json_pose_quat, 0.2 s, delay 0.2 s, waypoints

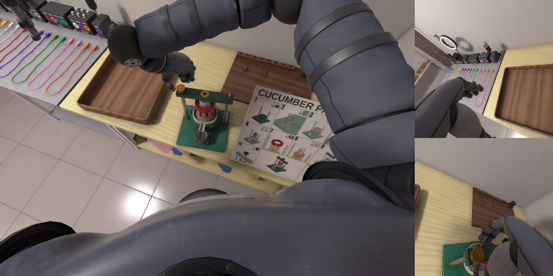R 500 -6 228, 0 0 -100, 54 -84 0, 41, tips 14 19 124, 24 74 126, 6 74 125, -10 41 65, -22 40 59. L 552 269 431, 1 0 -100, -97 -26 0, 96, tips 15 12 123, 21 -106 124, 4 -106 125, -13 -107 122, -28 -104 102. Base. Head -12 66. Camera 108 -12 654, 40 -8 -91, -21 -98 0
{"right": {"position": [0.500, -0.006, 0.228], "rotation": [0.002, 0.959, 0.282, 0.001], "gripper": 0.041, "thumb": [0.014, 0.019, 0.124], "index": [0.024, 0.074, 0.126], "middle": [0.006, 0.074, 0.125], "ring": [-0.010, 0.041, 0.065], "little": [-0.022, 0.040, 0.059]}, "left": {"position": [0.552, 0.269, 0.431], "rotation": [0.001, -0.794, 0.608, -0.002], "gripper": 0.096, "thumb": [0.015, 0.012, 0.123], "index": [0.021, -0.106, 0.124], "middle": [0.004, -0.106, 0.125], "ring": [-0.013, -0.107, 0.122], "little": [-0.028, -0.104, 0.102]}, "base": [0.000, 0.000, 0.000], "head": [-0.210, 1.153]}

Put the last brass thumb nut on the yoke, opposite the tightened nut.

{"right": {"position": [0.503, -0.017, 0.237], "rotation": [0.001, 0.931, 0.365, 0.001], "thumb": [0.015, 0.019, 0.124], "little": [-0.021, 0.040, 0.059]}, "left": {"position": [0.551, 0.270, 0.430], "rotation": [0.002, -0.790, 0.614, 0.001]}, "base": [0.000, 0.000, 0.001], "head": [-0.223, 1.143]}
